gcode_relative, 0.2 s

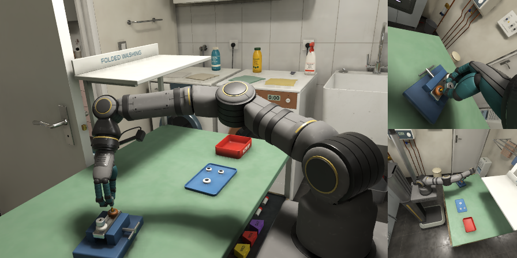R 535 104 102, 0 0 -100, -39 92 0, 12, tips 13 26 104, 20 50 104, 5 51 105. Base. Camera 35 534 512, 48 -80 -36, -87 -49 -6

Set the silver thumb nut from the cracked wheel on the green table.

G91 G1 X0.0 Y-0.2 Z1.6 A-0.1 B-0.1 C-1.0 S0.0
M100 (thumb) -0.6 -1.5 0.5
M100 (index) -0.2 1.3 0.4
M100 (middle) -0.4 1.1 -0.1
